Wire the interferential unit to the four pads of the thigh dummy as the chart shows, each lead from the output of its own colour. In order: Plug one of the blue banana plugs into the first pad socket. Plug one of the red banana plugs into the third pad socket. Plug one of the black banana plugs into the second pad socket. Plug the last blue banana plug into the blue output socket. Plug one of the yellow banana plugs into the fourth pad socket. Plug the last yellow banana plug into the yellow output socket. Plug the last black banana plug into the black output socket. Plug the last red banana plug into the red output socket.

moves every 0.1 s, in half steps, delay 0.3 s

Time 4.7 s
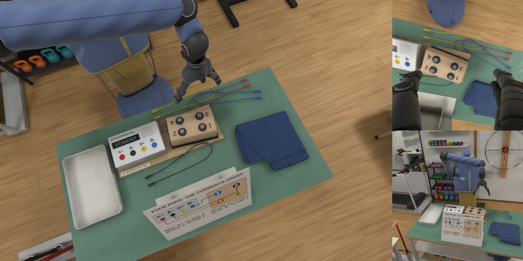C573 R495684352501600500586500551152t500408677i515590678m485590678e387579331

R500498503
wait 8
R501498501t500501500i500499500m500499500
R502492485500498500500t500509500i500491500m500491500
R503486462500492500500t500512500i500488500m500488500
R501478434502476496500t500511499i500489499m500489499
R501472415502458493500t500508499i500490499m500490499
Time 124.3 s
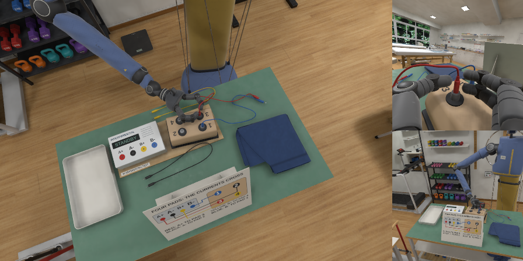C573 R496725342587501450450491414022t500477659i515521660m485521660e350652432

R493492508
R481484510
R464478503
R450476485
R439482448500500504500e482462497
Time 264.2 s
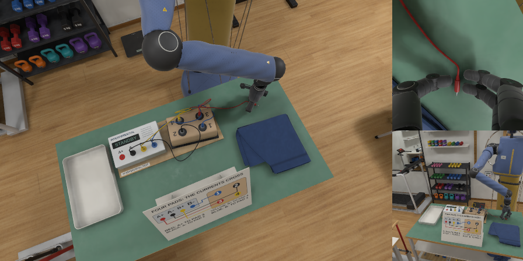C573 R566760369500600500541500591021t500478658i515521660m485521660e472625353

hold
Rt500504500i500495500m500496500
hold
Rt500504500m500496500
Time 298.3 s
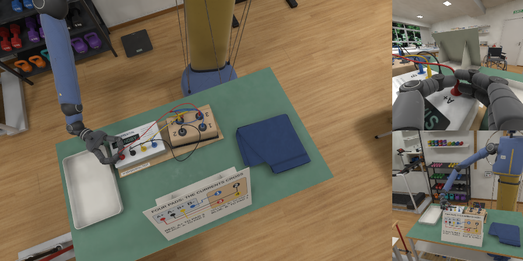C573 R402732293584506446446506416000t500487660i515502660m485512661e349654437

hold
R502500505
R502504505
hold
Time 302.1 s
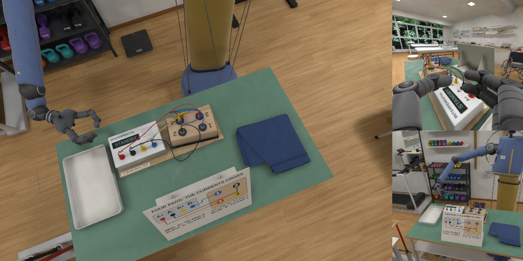C573 R385706316595510470469500405021t500478659i515521660m485522661e333626446

hold
hold
hold
hold
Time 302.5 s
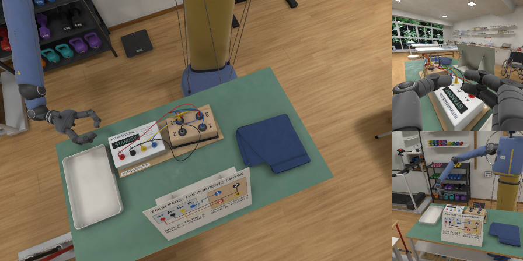C573 R385706317595510470470500405021t500478659i515521660m485522661e333626446

hold
hold
hold
hold
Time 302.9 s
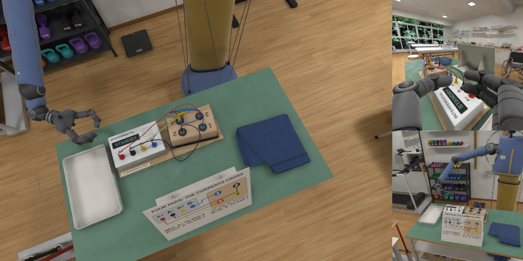C573 R385706316595510470470500405021t500478659i515521660m485522661e333626446

done
